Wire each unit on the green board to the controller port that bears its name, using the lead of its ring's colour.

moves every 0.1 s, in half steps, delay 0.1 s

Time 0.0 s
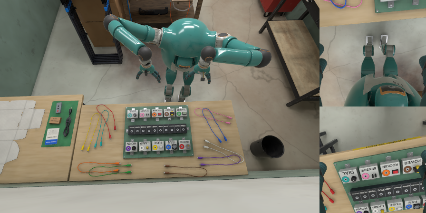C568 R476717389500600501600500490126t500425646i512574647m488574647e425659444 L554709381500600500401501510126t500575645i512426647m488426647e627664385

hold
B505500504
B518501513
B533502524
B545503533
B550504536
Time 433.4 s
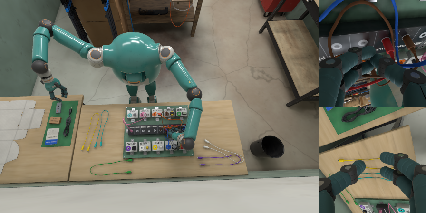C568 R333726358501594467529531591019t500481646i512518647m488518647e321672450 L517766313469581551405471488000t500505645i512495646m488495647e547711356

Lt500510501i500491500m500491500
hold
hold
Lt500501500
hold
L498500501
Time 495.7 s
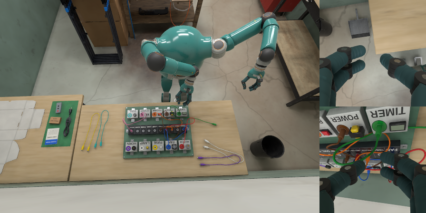C568 R532746357477579443597516483019t500481645i512518647m488518646e490654373 L641725376501594467401506515020t500519646i512482647m488482647e662673467

hold
B502502500
B509508500
B519515500
B529522500
B535528501
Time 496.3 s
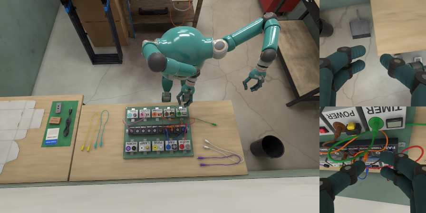C568 R535745354477578442597516483019t500481645i512518647m488518646e493654369 L644724373501594466401507515020t500519646i512482647m488482647e666673463

B537531501
B537530500
B534527500
B528523500
B520516500
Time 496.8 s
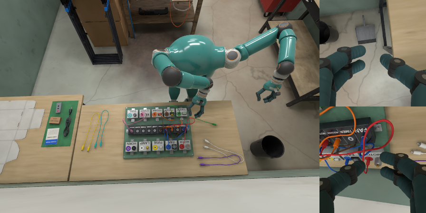C568 R553746334477579443597517483019t500481645i512518647m488518646e510654349 L662725353501594467401506515020t500519646i512482647m488482647e682673444

B510508500
hold
hold
hold
hold
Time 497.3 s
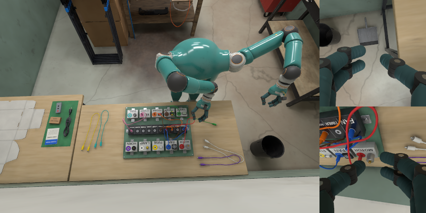C568 R557746329477579443597517483019t500481645i512518647m488518646e514654344 L666724348501594467401506515020t500519646i512482647m488482647e687673439

hold
hold
hold
R511494503499504492500t500499500i500501500 L516498510
R524490503498508482500 L533498518
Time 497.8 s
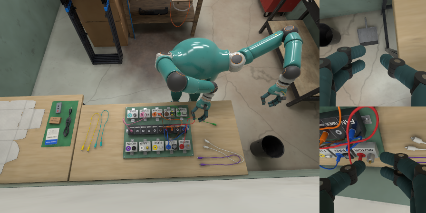C568 R557746329477579443597517483019t500481645i512518647m488518646e514654344 L666724348501594467401506515020t500519646i512482647m488482647e687673439

R535488505496512470500 L544498525
R542488507496514461500 L549498528
R549488507498518450500 L544500525
R552492506500524443500 L537502522
R552498506505526437500e477518487 L521502512
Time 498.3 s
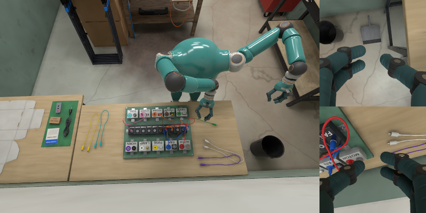C568 R567743330495582443595485471021t500480645i512519647m488518646e511655343 L677724354501594467401506515020t500519646i512482647m488482647e683673448

R553506508508526436500
R549516507514528434500
R542528505519526435500
R533538504521526436500
R529546505526524437500e451598461
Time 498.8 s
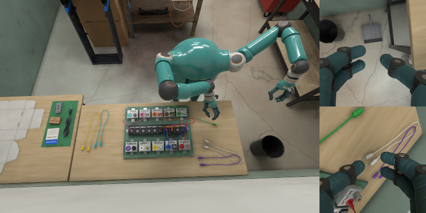C568 R582746332530580448561442446021t500480645i512519647m488518646e503666336 L680724356501594467401506515020t500519646i512482647m488482647e682674450

R527550504530522437500
R526552502531522441500
R523556501533518447500
R522552497531514454500e449622500
R520548496527512462500e461604509
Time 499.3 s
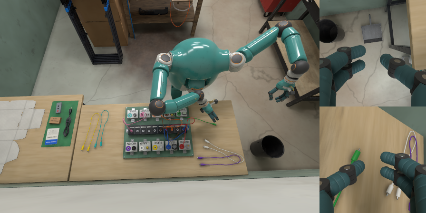C568 R590759333562567459511441420021t500480645i512519647m488518646e489699328 L680724356501594467401506515020t500519646i512482647m488482647e682674450

R518542496522508470500
R517540494513504483500
R515538493506502492500
R509522497
hold
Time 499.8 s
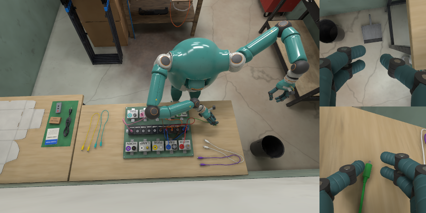C568 R595771332574558465493456411021t500480645i512519647m488518646e483720330 L680724356501594467401506515020t500519646i512482647m488482647e682674450

hold
R497520497
R496538493e497524505
R498540494502502499500e500524506
R499534498
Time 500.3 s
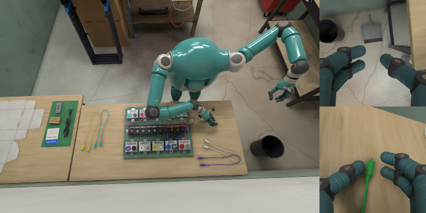C568 R595776331574558465493456411021t500480645i512519647m488518646e483724331 L680724356501594467401506515020t500519646i512482647m488482647e682674450

R500526500
R498526501
Rt500501502i500494500m500496500
R495520491499502504500
Rt500498503i500494500m500501500
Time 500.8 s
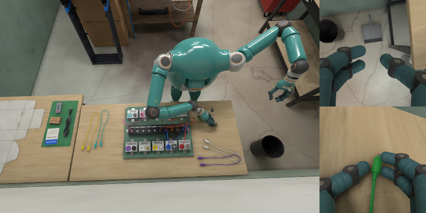C568 R596781332575557466492457410013t500487642i512518647m488518646e482729333 L680724356501594467401506515020t500519646i512482647m488482647e682673450

Rt500493503i500494499m500502500
Ri500494500
Ri500495500
Ri500495500
Rt500494503i500499500m500499500
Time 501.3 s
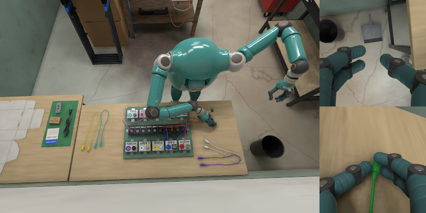C568 R596781332575557466492456410006t500490642i512509647m488518647e483729333 L680724356501594467401506515020t500519646i512482647m488482647e682674450

Rt500502500i500494497m500493498
Rt500511496i500488494m500486495
Rt500515493i500484492m500482493
hold
R496498495m500482493
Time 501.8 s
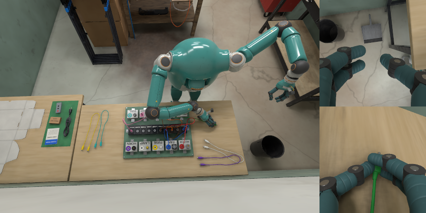C568 R596781331574557465492456411000t500494641i512501644m488516646e483729333 L680724356501594467401506515020t500519646i512482647m488482647e682674450

R496478495t500512494m500481493
R499456496e501460489
R500446500t500508497i500494497m500486495e502452487
R501458502t500502500i500499500m500491497
R500482500t500502500m500492497
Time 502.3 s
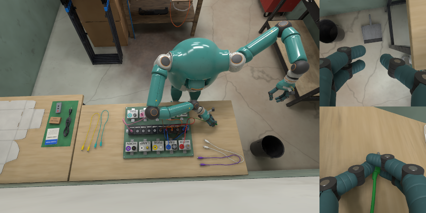C568 R595774331573558465492456411000t500494641i512500643m488515646e483722331 L680724356501594467401506515020t500519646i512482647m488482647e682674450

Rt500503499m500491497
Rt500505499i500497499
hold
R500490500
R500470500
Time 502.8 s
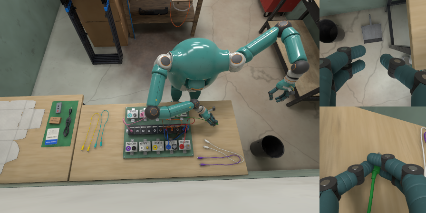C568 R595771331573558465492456411000t500493643i512501645m488516647e483720330 L680724356501594467401506515020t500519646i512482647m488482647e682674450

R491446497505500509500
R475424494513502521500e503368491
R461418490519504532500t500507497i500495498m500489497
R453426490523504537500t500509496i500493497m500487496
R448430490523504539500t500512493i500491495m500484494e496372527
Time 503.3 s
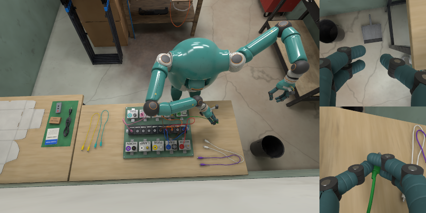C568 R590756329564570469496462407000t500493643i512501645m488516647e483695329 L680724356501594467401506515020t500519646i512482647m488482647e682674450

R441436488524504541500t500514492i500490494m500483493e492406528
R434440486528506546500t500516491i500489493m500481492e498426526
R424452485530506551500t500516491i500488493m500480491e506452517
R412466483531506555500e512466511
R401486482532508559500
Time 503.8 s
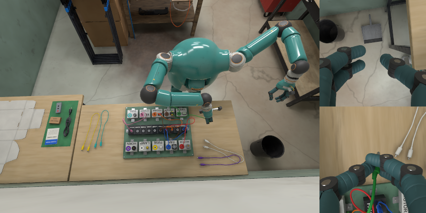C568 R572739326529595486503485401000t500494642i512499644m488515647e482670336 L680724356501594467401507515020t500519646i512482647m488482647e682674450

R397494481530508560500
R393506481529508562500
R390512479526506561500
R399528481525506557500e529520486
R419556485521506550500e539536479
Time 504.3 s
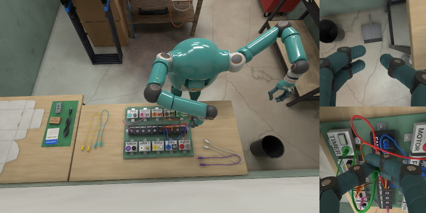C568 R543738322476596513496513401000t500494642i512499644m488515647e487669336 L680724356501594467401506515020t500519646i512482647m488482647e682674450

R448576490515504539500e537546477
R475578495510502524500t500514493i500490495m500481492e533550479
R493568498504500511500t500512495i500492496m500483493e524544484
R500558500t500506498i500496498m500488495e513534489
R498548494t500504499i500498499m500489496e508524493
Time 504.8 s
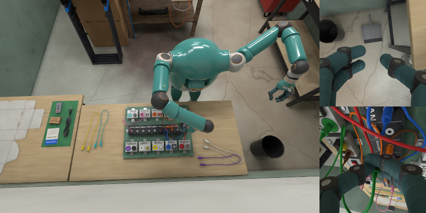C568 R530755320450582526488523404000t500494642i512499644m488515647e495680331 L680724356501594467401506515020t500519646i512482647m488482647e682674450

R495532485t500505498i500497499
R496518482
R497508491
hold
hold
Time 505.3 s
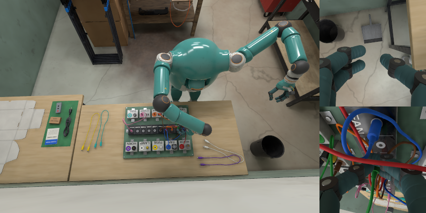C568 R529762317449582526488523403000t500493643i512500645m488515647e497684329 L680724356501594467401506515020t500519646i512482647m488482647e682674450

hold
R502508499
R504518499498500501500
R502520499
R500514500
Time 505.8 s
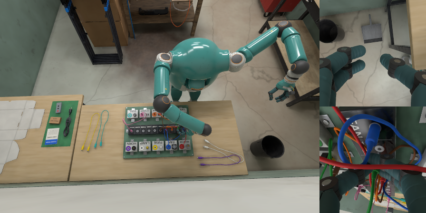C568 R530765317449582525488522403000t500493643i512500645m488515647e497686329 L680724356501594467401506515020t500519646i512482647m488482647e682674450

R500512500
R502510499
R502506499
Rt500507497i500495498m500488496
Rt500510496i500493497m500486495
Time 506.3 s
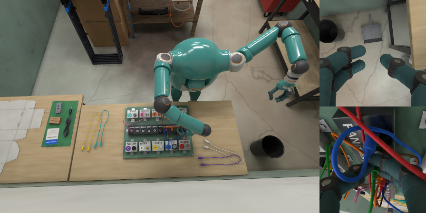C568 R530767317449582525488522403000t500493643i512500645m488515647e498687329 L680724356501594467401506515020t500519646i512482647m488482647e682674450

Rt500512494i500491495m500485494
Rt500517491i500488493m500480492
R499506503499500498500t500524485i500483489m500474488
R499510503497500497500t500526483i500482488m500472486
R501512502
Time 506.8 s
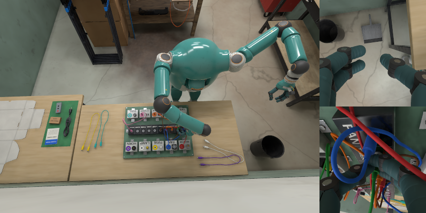C568 R530768317450583525488521403000t500495643i512497644m488515647e498687329 L680724356501594467401506515020t500519646i512482647m488482647e682674450

R500514500i500482488
R498518501
R499518503
hold
R500514500
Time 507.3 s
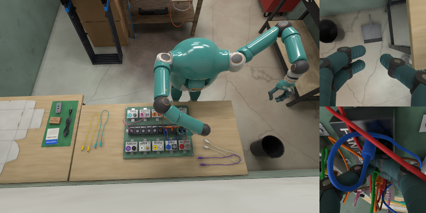C568 R530769317450583524488520403000t500495642i512497644m488515647e497688329 L680724356501594467401506515020t500519646i512482647m488482647e682674450

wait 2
R501508502
R501502502t500524484i500482489
R500502500t500516491i500491494m500479491
Rt500500499i500507500m500492497
Rt500488503i500519503m500501500
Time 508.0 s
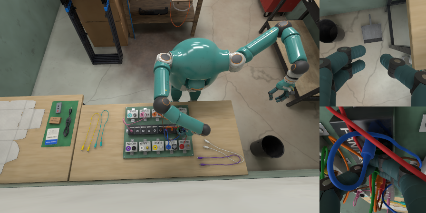C568 R530769317450583524488521403000t500495642i512497644m488515647e497688328 L680724356501594467401506515020t500519646i512482647m488482647e682674450

Rt500486503i500521503m500503499
Rt500485503i500516503
Rt500490502i500507501
Rt500494501i500505501m500502500
Ri500505501m500501500
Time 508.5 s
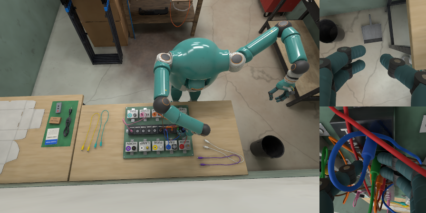C568 R530769317450583524488521403020t500479646i512514646m488518646e497688329 L680724356501594467401506515020t500519646i512482647m488482647e682674450

Rt500500499i500503501
Rt500507498i500498500m500496499
Rt500513496i500493499m500492498
Rt500518493i500489496m500488496
Rt500514494i500489496m500488496
Rt500504499i500496499m500493498
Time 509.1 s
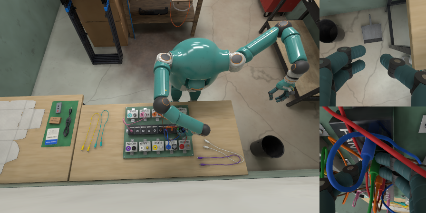C568 R530769317450583524488521403006t500489642i512510644m488515646e497688328 L680724356501594467401506515020t500519646i512482647m488482647e682674450

Rt500497502i500503502m500496499
Rt500491505i500509504m500501501
Ri500507503m500500501 L500500500
hold
hold
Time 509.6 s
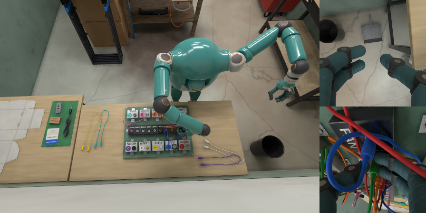C568 R530769317450583524488521403010t500486645i512511646m488516646e497688329 L680724356501594467401506515020t500519646i512482647m488482647e682674450

hold
L499500492506494504500
L499500484514488510500
L499500477522482516500
L499498471525478519500
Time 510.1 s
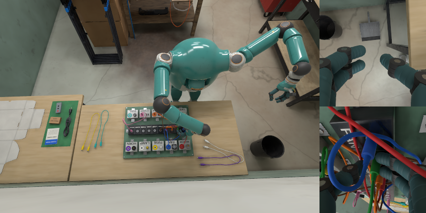C568 R530769317450583524488521403013t500484646i512512646m488516647e497688329 L680724354499596472401502510020t500519646i512482647m488482647e684673445

L498498469526478521500
L498500469526478521500
L498500475523480518500
L498500482516486511500
L499500490508492506500
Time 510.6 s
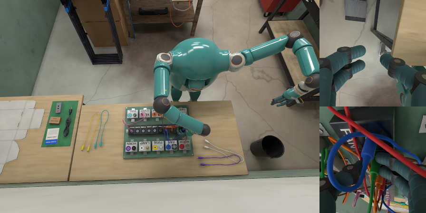C568 R530769317450583524488521403013t500484646i512512646m488516647e497688329 L679724347484598493402483488020t500519646i512482647m488482647e690673426

hold
hold
R504482499 L501496502t500501500i500499500m500500499
R508458497 L500492500
R513432494m500498499 Lm500499500
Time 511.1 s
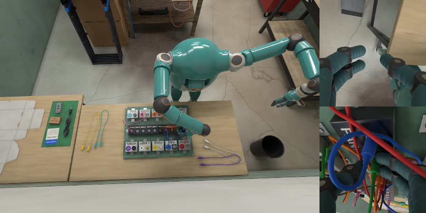C568 R530768317450583524488521403013t500484646i512512646m488516647e497688329 L679724346482598496403481484020t500519646i512482647m488482647e691673423

R508416491498502501500t500498500i500505501m500502500e502450512 L500498500
R479406492492504503500e479436520
R441406499487506506500t500498500
R409424505480510509500
R389450507475512508500
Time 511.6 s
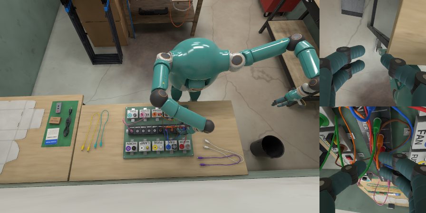C568 R526745315449584520485515402017t500482646i512516647m488517647e491673333 L679723346482598495403481484021t500520646i512481647m488481647e691673423

R379468508472514509500
R377478509470516510500e401470556
R375486510469516508500e402480562
R375492510466514507500e399494569
R374498508466514505500e400506575
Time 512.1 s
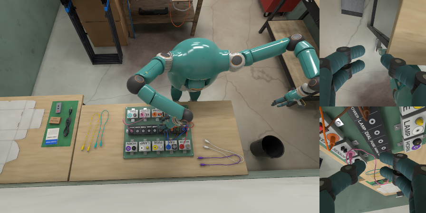C568 R493736317445583505472486405018t500482646i512517647m488517647e463664347 L679723346482598496403481484021t500520646i512481647m488481647e691673423

R374500508466516505500e403516583
R375496510468516504500
R375500512470514504500
R383498509472510503500
R395500507477508501500
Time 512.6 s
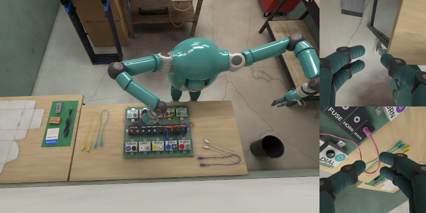C568 R458736319441580486460457419018t500482646i512517647m488517647e436669371 L679723346482598495403481484021t500520646i512481647m488481647e691674423

R415500505481508500500
R434502505487506500500
R449502504492504501500
R459502503492502501500
R475500502
